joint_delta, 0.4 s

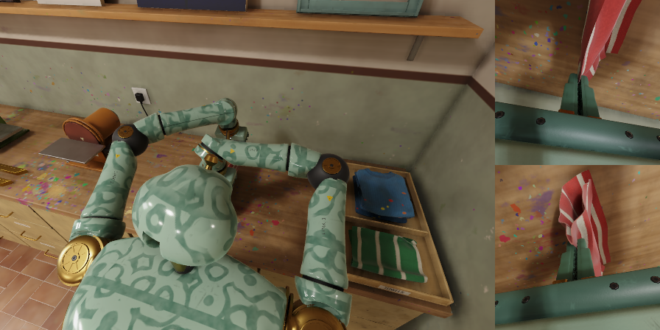R joints 127 3 -90 98 -109 102 -116, 434 77 154, 18 7 -98, 0 100 7, 2. L joints 126 18 -104 72 132 -92 -100, 644 85 160, 26 -8 -96, 1 100 -8, 3. Torso joints 218. Base. Camera -17 -161 738, 70 22 -68, 28 -96 -1

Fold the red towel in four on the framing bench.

R545449539396532530450498 L543542517471572445462497 B500500500
